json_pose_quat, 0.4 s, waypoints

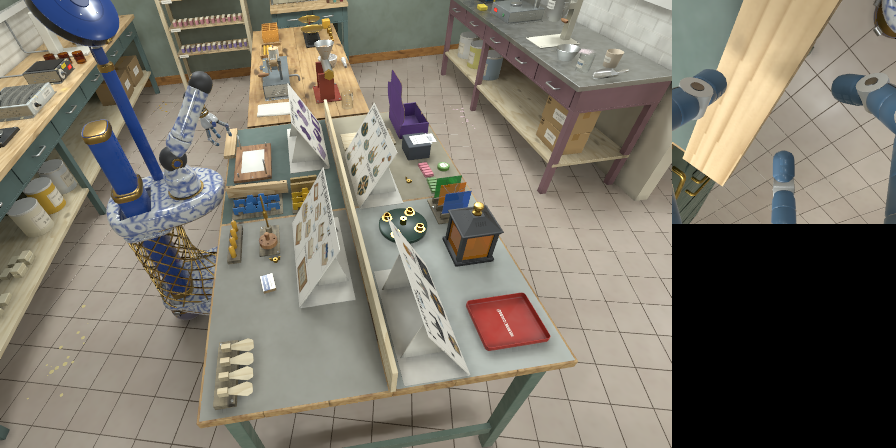R 275 346 46, 32 -8 -94, -92 21 -33, 77, tips 0 -51 146, 38 22 147, -38 22 147. Base. Camera 294 -1551 1095, 21 69 -70, 94 -34 -6
{"arm": {"position": [0.275, 0.346, 0.046], "rotation": [0.103, -0.614, 0.771, -0.134], "gripper": 0.077, "thumb": [0.000, -0.051, 0.146], "index": [0.038, 0.022, 0.147], "middle": [-0.038, 0.022, 0.147]}, "base": [0.000, 0.000, 0.000]}

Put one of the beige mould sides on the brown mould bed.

{"arm": {"position": [0.257, 0.348, 0.029], "rotation": [0.250, -0.572, 0.715, -0.315], "gripper": 0.057, "thumb": [0.000, -0.041, 0.147], "index": [0.031, 0.018, 0.147], "middle": [-0.030, 0.017, 0.146]}}
